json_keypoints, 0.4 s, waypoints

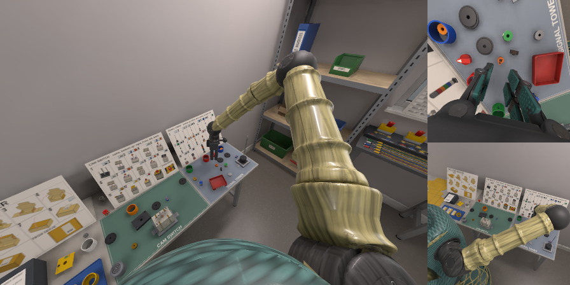R 763 -277 112, 0 0 -100, -91 41 1, 33. Base. Camera 129 -31 837, 70 -27 -66, -36 -93 0
{"arm": {"points": [763.9, -277.7, 232.1, 787.4, -288.1, 112.0, 739.2, -266.6, 112.3]}, "base": [0.0, 0.0, 0.000]}

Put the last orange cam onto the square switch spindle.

{"arm": {"points": [760.4, -286.3, 186.1, 784.2, -296.3, 66.0, 735.9, -275.2, 66.2]}, "base": [0.1, 0.0, 0.000]}
